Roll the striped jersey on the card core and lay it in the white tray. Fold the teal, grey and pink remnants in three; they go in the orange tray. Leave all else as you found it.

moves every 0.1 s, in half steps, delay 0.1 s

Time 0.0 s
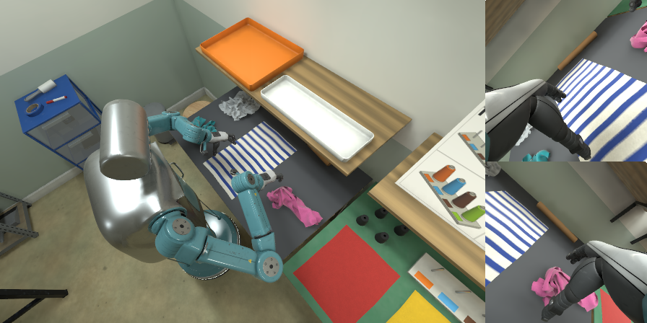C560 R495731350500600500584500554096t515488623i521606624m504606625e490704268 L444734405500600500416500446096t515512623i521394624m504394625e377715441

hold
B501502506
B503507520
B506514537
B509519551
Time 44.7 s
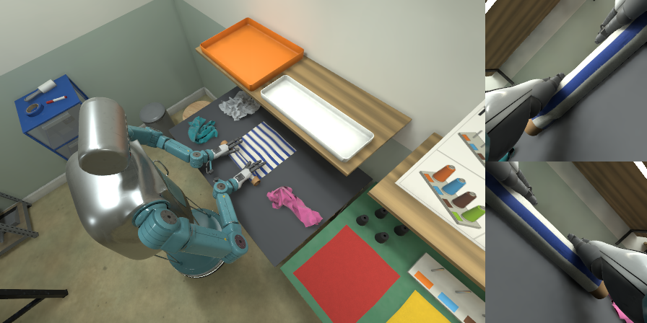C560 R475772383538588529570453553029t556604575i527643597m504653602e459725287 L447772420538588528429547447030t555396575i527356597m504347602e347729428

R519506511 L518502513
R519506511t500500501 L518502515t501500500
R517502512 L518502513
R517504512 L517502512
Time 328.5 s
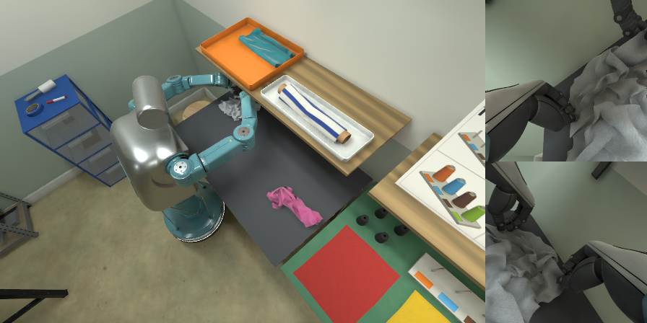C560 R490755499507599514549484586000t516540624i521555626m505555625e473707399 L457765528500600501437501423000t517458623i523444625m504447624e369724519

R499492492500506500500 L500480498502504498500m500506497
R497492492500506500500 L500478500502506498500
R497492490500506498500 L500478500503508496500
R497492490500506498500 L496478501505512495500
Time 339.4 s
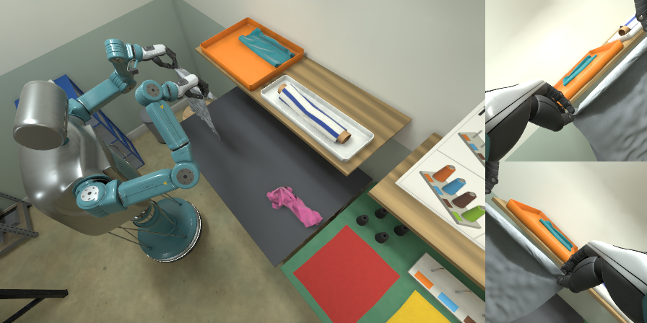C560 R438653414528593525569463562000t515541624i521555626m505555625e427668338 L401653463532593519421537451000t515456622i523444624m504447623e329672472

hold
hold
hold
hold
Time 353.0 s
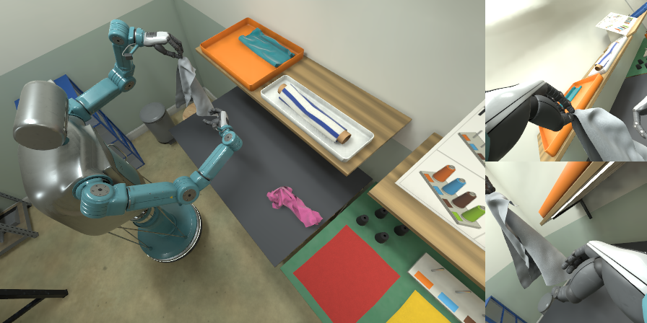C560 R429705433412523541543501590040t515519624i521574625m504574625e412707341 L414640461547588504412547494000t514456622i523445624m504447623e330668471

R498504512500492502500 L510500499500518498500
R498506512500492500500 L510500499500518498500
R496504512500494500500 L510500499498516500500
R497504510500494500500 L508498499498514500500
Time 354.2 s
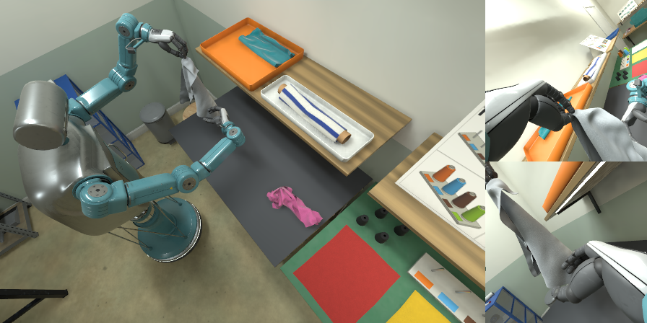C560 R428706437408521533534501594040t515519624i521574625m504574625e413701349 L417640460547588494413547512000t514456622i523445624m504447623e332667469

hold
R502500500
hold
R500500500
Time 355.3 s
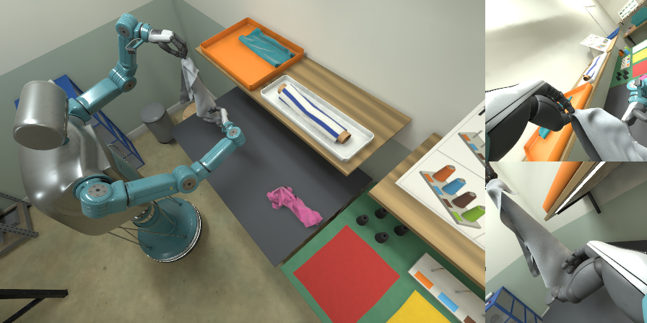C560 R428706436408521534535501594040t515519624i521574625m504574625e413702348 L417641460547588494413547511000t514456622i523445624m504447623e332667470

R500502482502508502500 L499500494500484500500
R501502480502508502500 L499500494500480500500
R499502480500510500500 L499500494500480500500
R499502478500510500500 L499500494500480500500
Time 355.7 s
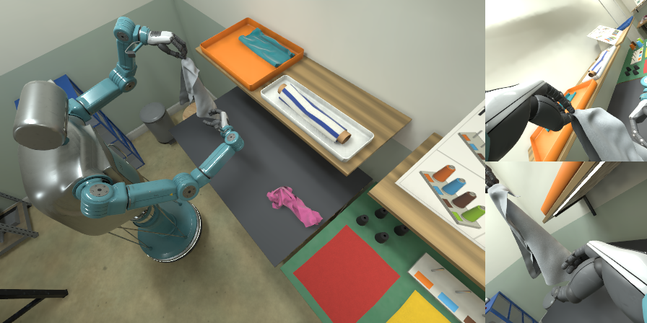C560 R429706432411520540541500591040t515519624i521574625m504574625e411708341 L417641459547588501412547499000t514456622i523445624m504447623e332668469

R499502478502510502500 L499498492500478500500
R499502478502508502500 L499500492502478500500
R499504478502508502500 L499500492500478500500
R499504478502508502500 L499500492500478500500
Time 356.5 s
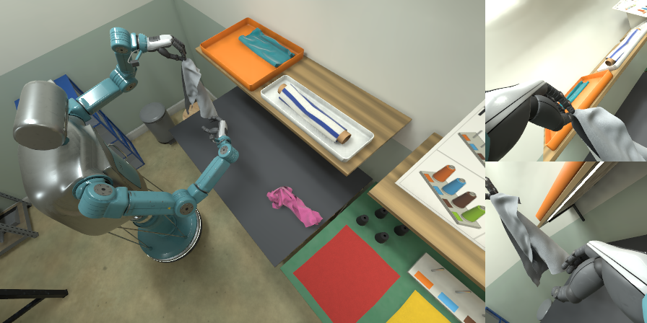C560 R429707423417518553553500585040t515519624i521574625m504574625e407718328 L417640457545588516417547471000t514455622i523445624m504447623e335665467

R499502478502508502500 L499500492500480500500e502476498
R499502478502510502500 L499500494502478500500e500472500
R499502478502510502500 L499500494500478500500
R499504478502508502500 L501500492500478500500e505474493
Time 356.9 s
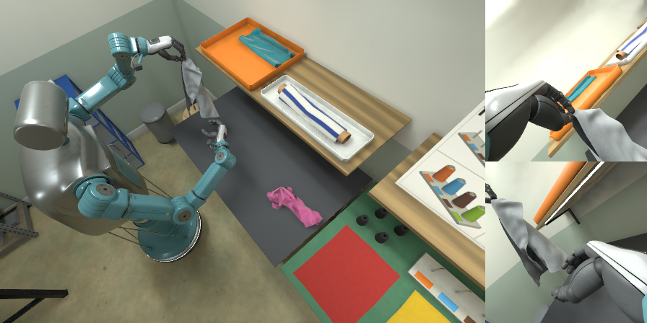C560 R429708418420516558559500581040t515519624i521574625m504574625e404722322 L417641456542588523423547458000t514455622i523445624m504447623e336661466

R499502478502508500500 L501500492500478500500m501506498e503466492
R499502478500510500500 L499500494500478502500e499462496
R499502478500510502500 L499500494500480500500t504479490e501466494
R499502478502508502500 L501500494500480500500e501466492
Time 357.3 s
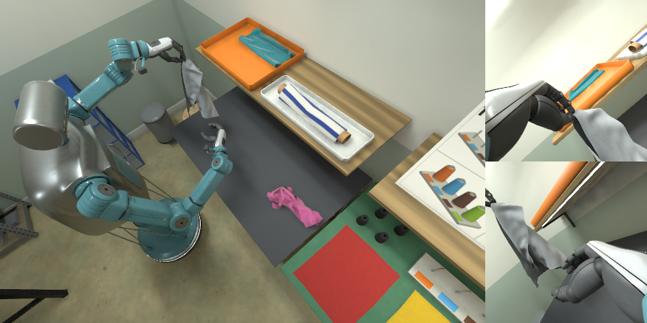C560 R429708414425515564565500576040t515519624i521574625m504574625e401725316 L416641454537588529430547446000t514455622i523445624m504448624e336654465

R499500478502508502500e488506470 L501500492500478500500e504464486
R497502479502508500500 L499498494500480500500e506470485
R498502482500508500500 L499498494500482500500t504478489i497516493e506474485
R500504486500506502500 L501500496500486500500m501506497
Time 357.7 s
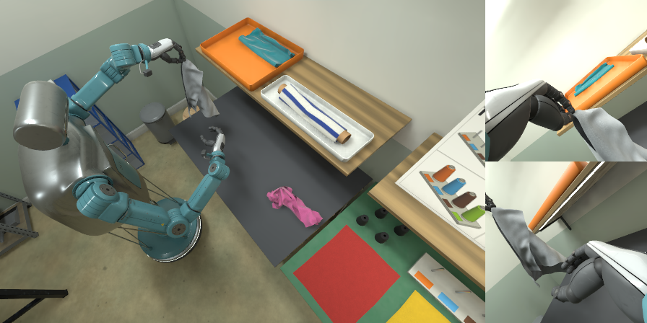C560 R429708410429514569569500572040t515519624i521574625m504574625e398726310 L416641453533588534439547437000t515455622i524445624m504447624e337647462

R501502490500504502500 L500500498500490500500e501480492
hold
Lm500507497
R498498500
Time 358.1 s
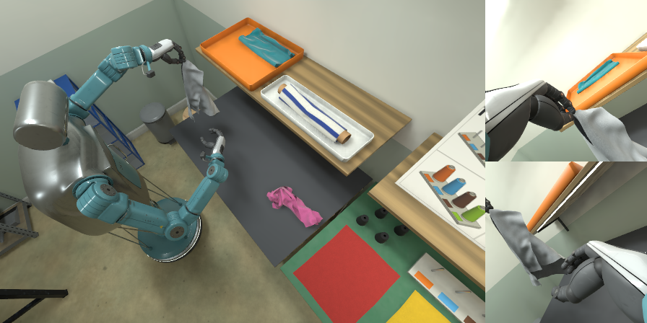C560 R429709408430514570571501571040t515519624i521574625m504574625e398727309 L416641453531588536442547434000t515455622i524447624m505447624e337645461

hold
hold
hold
hold
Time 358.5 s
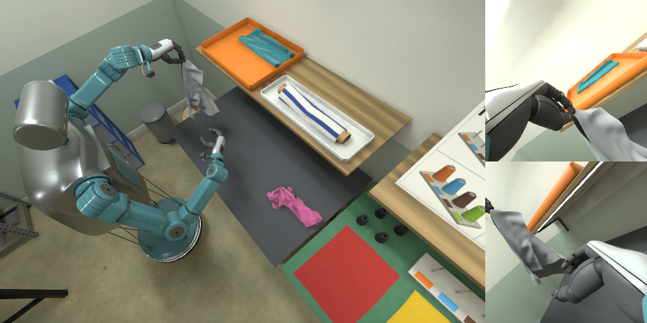C560 R429709408430514570570501571040t515519624i521574625m504574625e398727308 L416640453531588535442547434000t515455622i524447624m504448624e337645461

hold
hold
hold
hold
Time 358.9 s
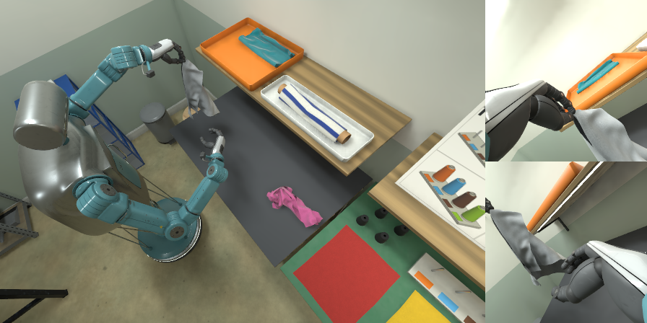C560 R429709408430514570570501571040t515519624i521574625m504574625e398727308 L416641453531588535441547434000t515455622i524447624m504448624e337645461

hold
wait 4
R499498506t500505500i500495500m500496500
R498496514502498500500
R497492522502494500500m500496500
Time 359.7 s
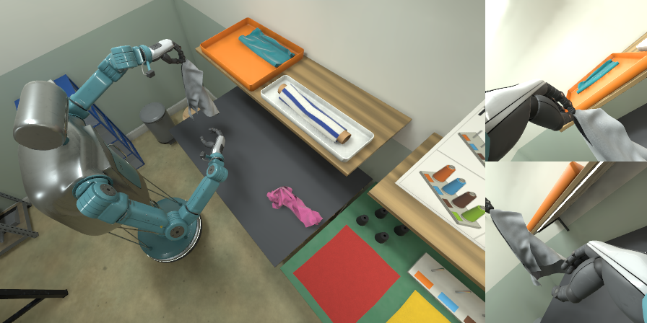C560 R429708410429513569570500571033t516522624i521571625m504572625e398727310 L416640453531588535441547434000t515455622i524447624m504448624e337645461

R494488527500492498500t500506499i500496499m500499500
R493486533500490498500t500501500i500499500m500499500
R493486535500490500500t500506499i500495499m500498500
R493484537500490500500t499498501i500502501m500499501
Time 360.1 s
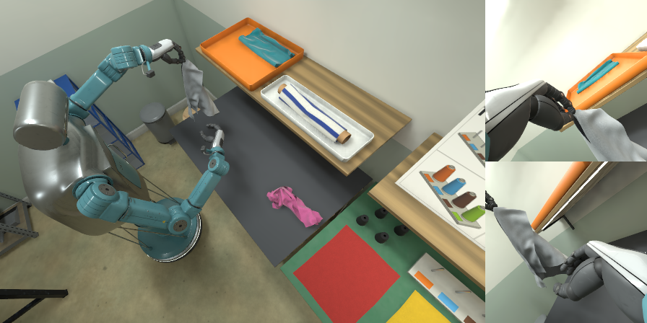C560 R427705416425513564565500576027t516526624i521567625m504570625e401725316 L416641453531588536442547434000t515455622i524447624m504448624e337645461

R493484537500490500500
R493484537500490500500
R493486535500490500500i500501500
R495486534500492498500
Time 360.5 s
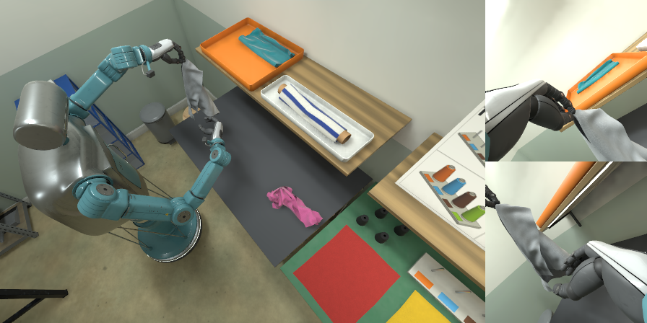C560 R425702424420513558559500581030t515525625i521569626m504569626e404721325 L416641453531588536442547434000t515455622i524447624m504448624e337645461

R494488531500492498500
R495490524500494500500
R498492516500496500500
R499496508
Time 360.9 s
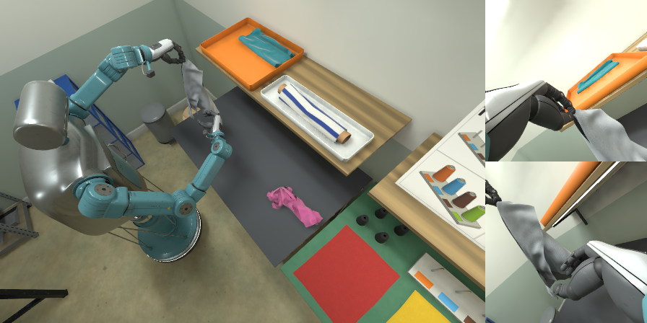C560 R424700429417514554555499584030t515524625i521569626m504569626e406718330 L416641453531588536442547434000t515455622i524447624m504448624e337645461

hold
hold
R497502504
R493502509
R488504515
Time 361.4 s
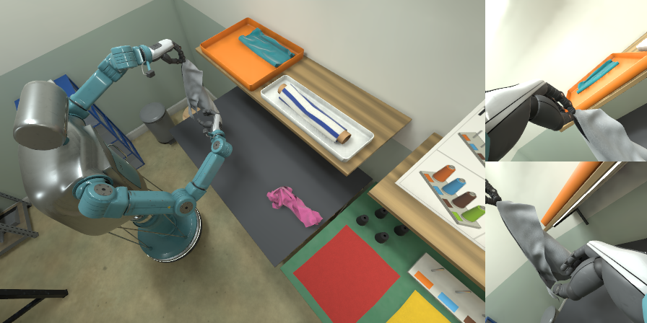C560 R423700429417514554555499584030t515524625i521569626m504569626e406718331 L416641453531588535441547434000t515455622i524447624m504448624e337645461

R485504518
R483504520
R481502522
R479504523498500502500
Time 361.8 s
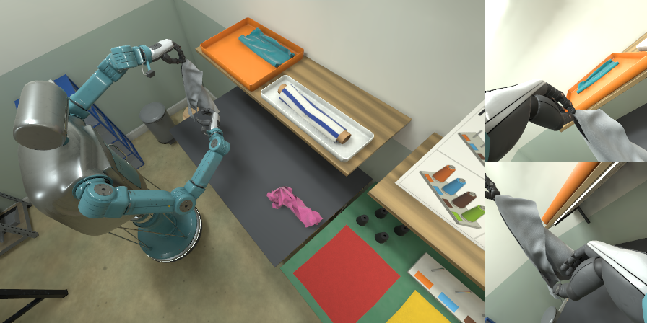C560 R420701433417514554555499584030t515524625i521569626m504569626e404719333 L416641453531588535441547434000t515455622i524447624m504448624e337645461

R481504524
R483504522
R483504520e501496504
R486504514e506494497
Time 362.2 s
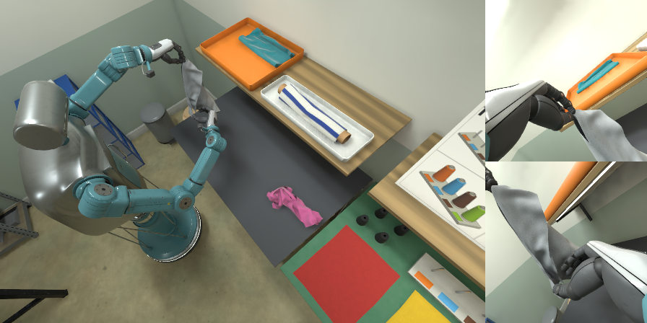C560 R416702438417514554555500584030t515524625i521569626m504569626e404719335 L416641453531588535441547434000t515455622i524447624m504448624e337645461

R493502509e509494495
R495500505
hold
hold
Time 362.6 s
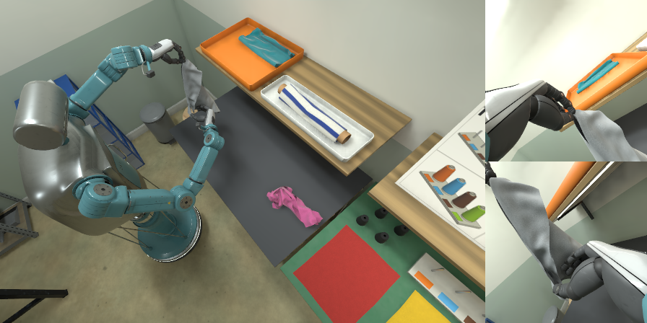C560 R414702440417514554555500584030t515524625i521569626m504569626e405718335 L416641453531588535441547434000t515455622i524447624m504448624e337645461

hold
hold
hold
hold
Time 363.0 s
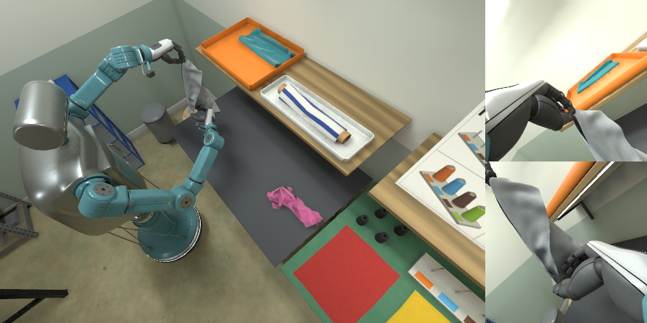C560 R414702440417514554555500584030t515524625i521569626m504569626e405718335 L416641453531588535441547434000t515455622i524447624m504448624e337645461

hold
hold
hold
hold
hold
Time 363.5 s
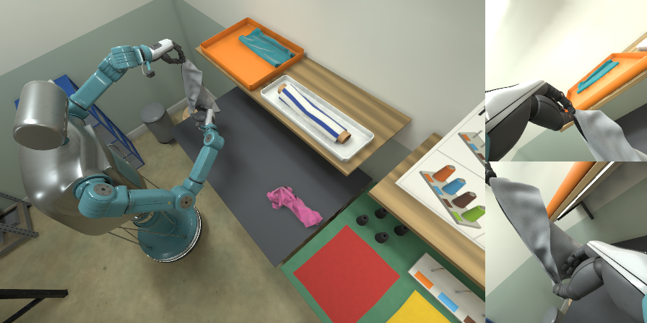C560 R414702440417514554555500584030t515524625i521569626m504569626e405718335 L416641453531588535441547434000t515455622i524447624m504448624e337645461

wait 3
R502500498t500502500i500498500m500498500
R503500496t500504500i500497500m500496500
R503498496t501506499i500497499m500498499
R503498496t501514497i500492498m500495498
Rt500500499i500499500m500499500
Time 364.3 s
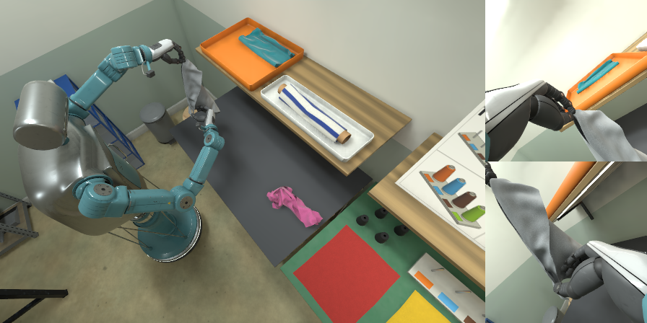C560 R415702439417514554555500584022t515529624i521566625m504566625e405718334 L416641453531588535441547434000t515455622i524447624m504448624e337645461

R500500498t499497501
Rt499495501i500501501m500499501
Rt500503499i500498499m500499499
Rt501514496i500492498m500495498
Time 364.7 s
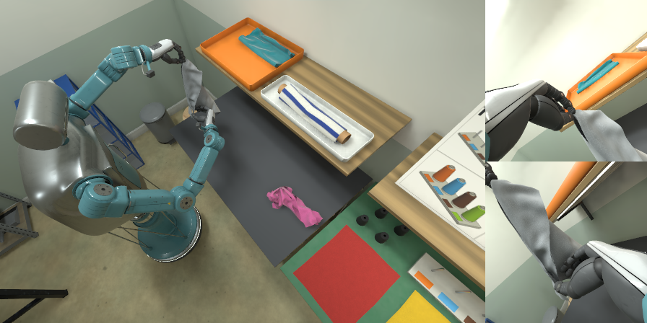C560 R415702439417514554555500584020t515529624i521565625m504564626e405718334 L416641453531588535441547434000t515455622i524447624m504448624e337645461

R498500498t500501500i501500500m500499500
Rt501506498i500496499m500497499
Rt502513495i499491497m500495498
Rt500497501i500501500m500501500
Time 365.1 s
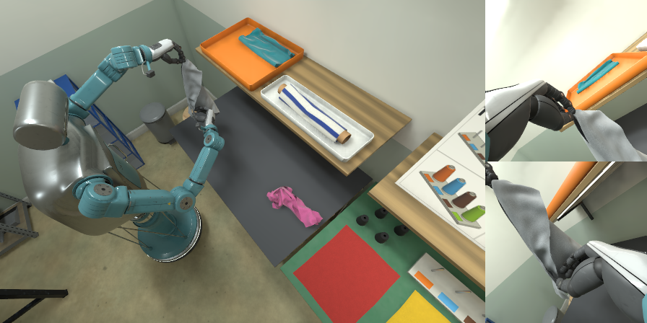C560 R415702439417514554555500584008t516537622i521560624m504561624e405719334 L416641453531588535441547434000t515455622i524447624m504448624e337645461

R500500500t500503500i500498500m500499500
Rt501510496i500493498m500496499
Rt502519491i499487495m500492497
Rt499491503i500506502m500502502
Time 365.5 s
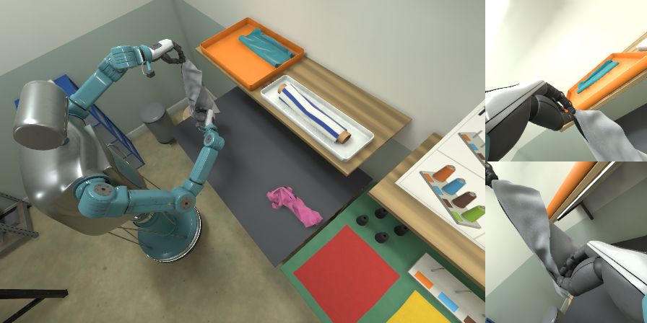C560 R415702439417514554555500584000t516543621i521556623m504558623e405719334 L416641453531588535441547434000t515455622i524447624m504448624e337645461

R498500498t500497502i500500501m500503502
Rt502505499i500494498m500500501
Rt502514495i500490496m500495498
Rt501508498i500494498m500497499
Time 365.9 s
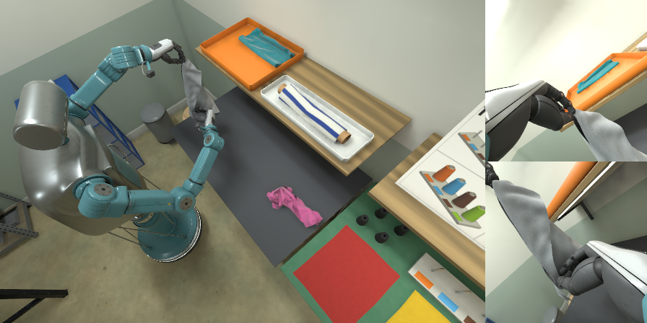C560 R414701438417514554555500584000t516543621i521556624m504557624e405719333 L416641453531588535441547434000t515455622i524447624m504448624e337645461

Rt501510496i499492497m500497499
R500498500t502507498
Rt500491504i500503502m500502502
R498498498t501494502i500502501
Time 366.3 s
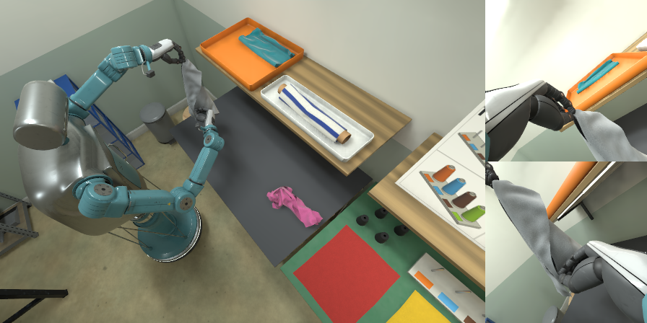C560 R414701438417514554555500584000t515546621i521555624m504554623e405719334 L416641453531588535441547434000t515455622i524447624m504448624e337645461

Rt502506498i500495498m500498500
Rt500498500i500501500m500501500
Rt499495502i500501501m500500501
Rt499498502i500500501m500497501
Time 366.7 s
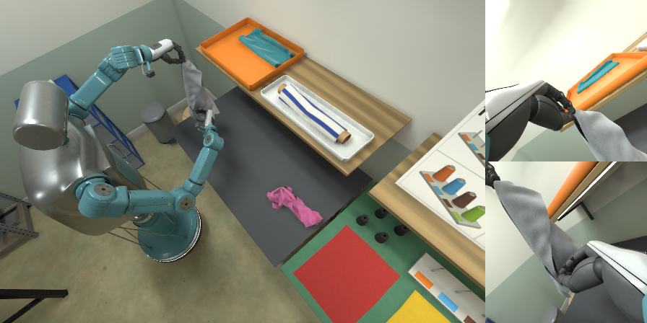C560 R414701438417514554555500584000t516543622i521556624m504555624e405719333 L416641453531588535441547434000t515455622i524447624m504448624e337645461

Ri500498501
Rt500503501i500496501m500495500
Rt500504500i500496500m500495500
Rt500505500i500494499m500495500
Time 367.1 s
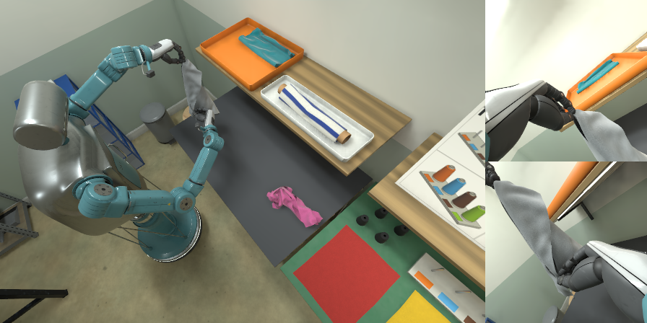C560 R414701438417514554555500584000t515542625i521555626m504552626e405719333 L416641453531588535441547434000t515455622i524447624m504448624e337645461

R498500498i500493499
Rt500505499m500497499
R500500500t501506498m500497498
Rt502518493i499489495m500493496
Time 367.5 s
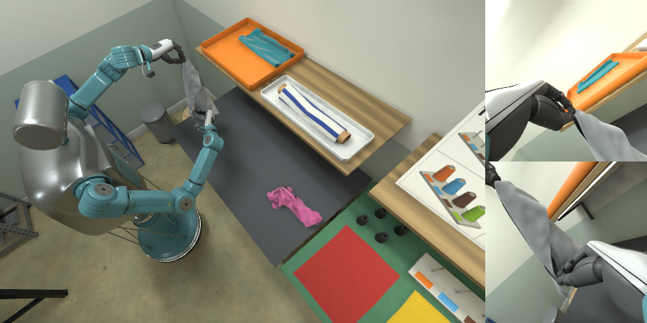C560 R414701438417514554555500584000t514542625i521551626m504549626e405719333 L416641453531588535441547434000t515455622i524447624m504448624e337645461

Rt504528487i498483491m501490494
Rt504530485i498481490m501489494
Ri497482491
hold
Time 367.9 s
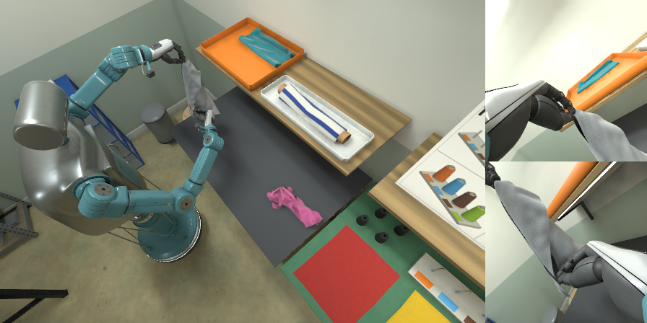C560 R414701438417514554555500584000t515545624i521551625m506548626e405719333 L416641453531588535441547434000t515455622i524447624m504448624e337645461

Rt503528486i498481491
hold
hold
hold
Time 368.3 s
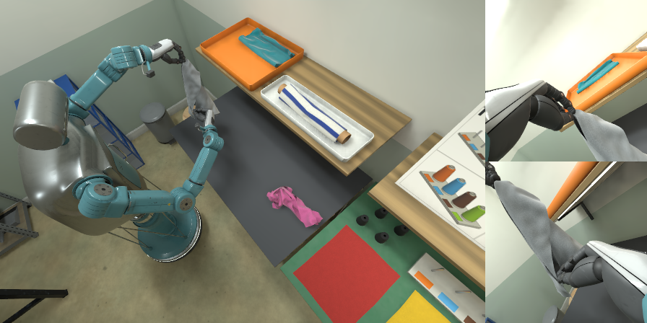C560 R414701438417514554555500584000t516545624i522552626m508548625e405719333 L416641453531588535441547434000t515455622i524447624m504448624e337645461

hold
hold
hold
hold
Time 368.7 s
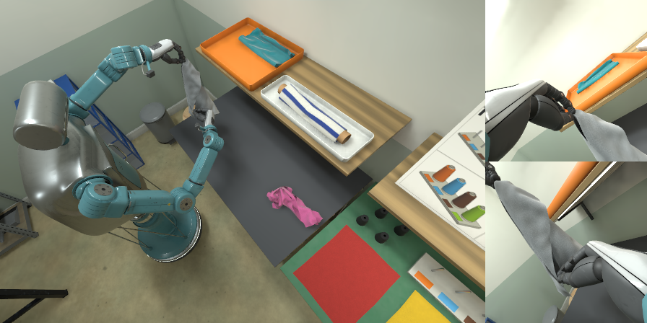C560 R414701438417514554555500584000t516545624i521552626m508548625e405719333 L416641453531588535441547434000t515455622i524447624m504448624e337645461

hold
hold
hold
R505496495497502494500 L497500504
R512490489495504489500 L493500507500502502500e488492511
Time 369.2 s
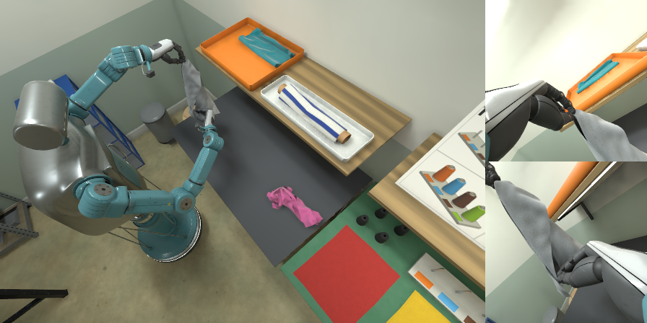C560 R414701438417514554555500584000t516545624i521552626m508548625e405719333 L416641453531588535441547434000t515455622i524447624m504448624e337645461

R518484484494504483500 L488502513498504502500e481490518
R521480481491506479500 L484502516498504502500e477494523
R523474479487508474500 L481502520498504502500e476502525
R525472477488508472500 L481504520498506502500e476506525
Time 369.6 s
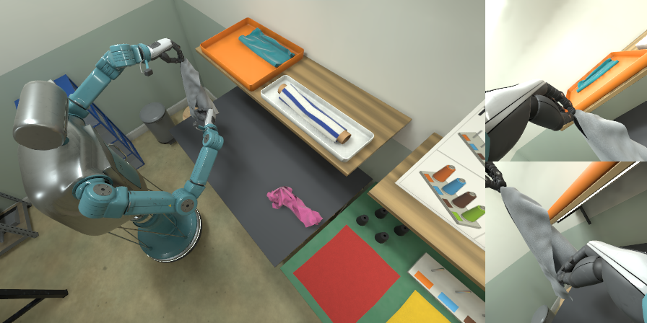C560 R418698435422528556558497581000t516545624i521552626m508548625e410714329 L413641456531589534439546435000t515455622i524447624m504448624e333644465

R526470475488508470500t500509496i499492497m497499498 L483506520498508502500
R525468477486508470500m497500498 L483506518498508502500
R523468479486508470500t500506497i500495498m497501499 L483506518498506502500
R523468479488508470500 L486508516500506502500
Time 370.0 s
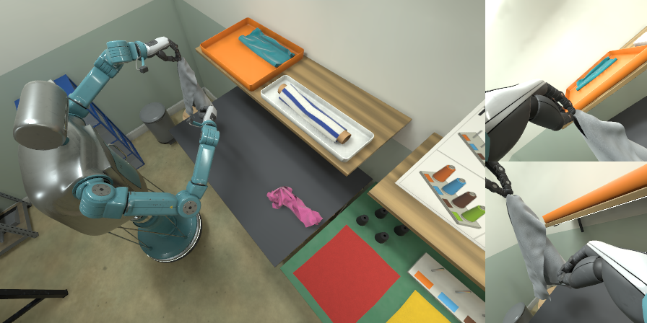C560 R424692430435550557562491578000t514545624i522552626m505549625e417707325 L410642460532590531435544438000t515455622i524447624m504447624e328646470

R523468481488510470500t500502498i500498499m499501500 L488510515500506502500
R520468483486510470500t500500499 L490510513498506502500
R518468484486508470500t500501499 L493510509498506502500
R516466484486508470500 L493510507498506502500
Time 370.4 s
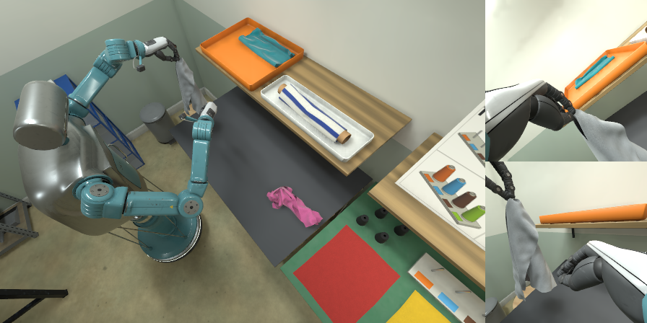C560 R429686426452568556564484575000t514544623i522552626m503550625e422700323 L407644463532590528432543440000t515455622i524448624m504447624e324649473

R516466486486510472500 L495512505498506502500
R514466488485512474500 L497512506498506502500
R514466488483514474500 L497514506500506502500
R514464488483514474500 L497516506500506502500
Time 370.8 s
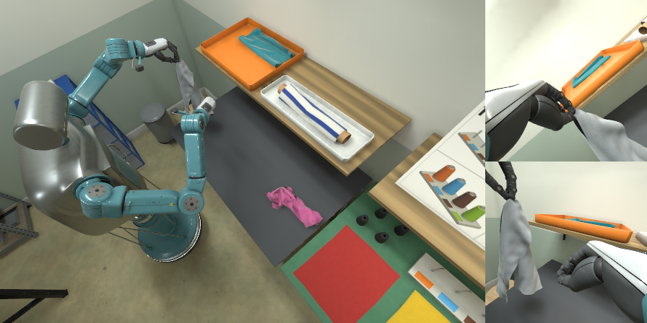C560 R433680423471581551566478572000t514543623i522552625m503550625e426691324 L406647464532591526429541443000t515455622i524448624m504447624e322651475

R513462490485514474500i500499500 L497518504498506502500
R512462489485514474500 L499520504498506502500
R511462491483514474500m500499500 L499522504498506502500
R511462493483514474500 L497522504500506502500
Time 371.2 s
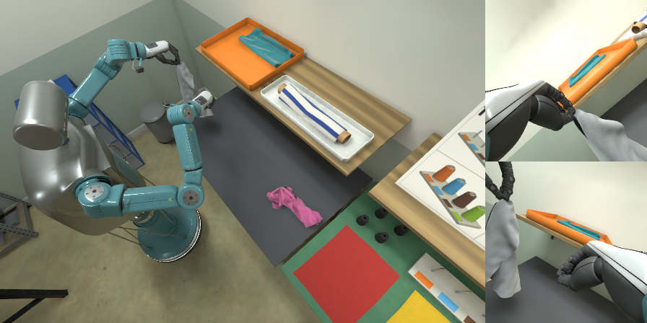C560 R437672420493590544569473567000t514543623i522552626m503550625e428682327 L406651464532592524426540446000t515455622i524448624m504447624e320654477

R509462493484514472500 L497524504500506502500
R507462493483514474500m501500500 L500524502498506502500
R507464495485512476500 L502524502498506502500i496513494
R506468497487510478500 L502522502498506502500
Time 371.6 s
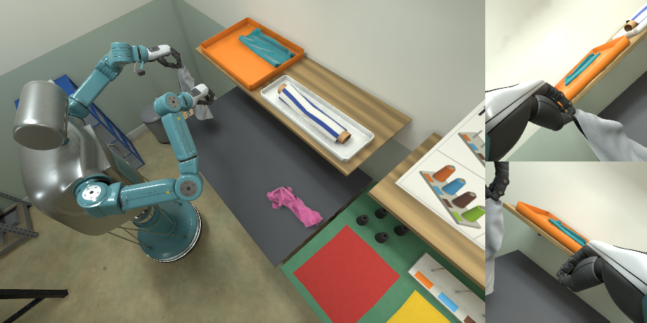C560 R440664418515593532570467564000t514543623i522552626m504550625e429672332 L406656465532592521423538449000t514455622i524448624m504447624e319658478

R506474499490508483500i499498499m500499500 L500518502
R504480499494506487500 L500512500500502502500
R502490500497504494500 L500506498
R500498500 L500502498
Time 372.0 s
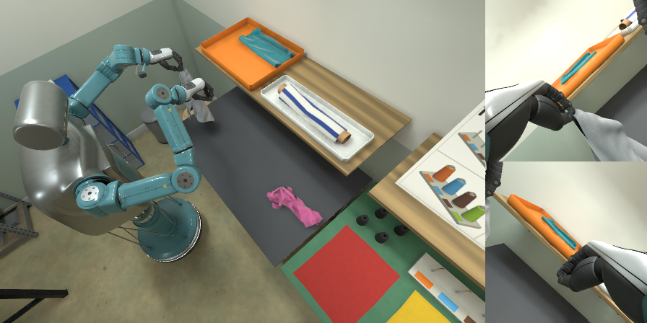C560 R442659418528593526569462562000t514543623i522552626m504550625e429668334 L406659465531593520421537450000t514455622i524448624m504447624e318659479

hold
hold
Rt500502499
hold
